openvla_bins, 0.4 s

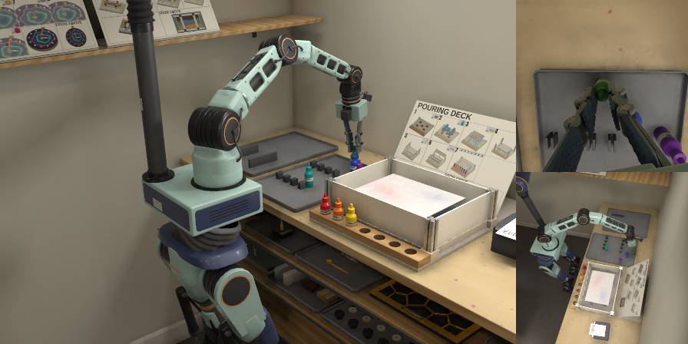R 350 -91 2091, 15 86 49, 79 20 -59, 18. Base. Camera 1647, -4 -93 -37

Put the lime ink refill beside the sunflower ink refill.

128 122 126 128 128 128 18 128 128 128
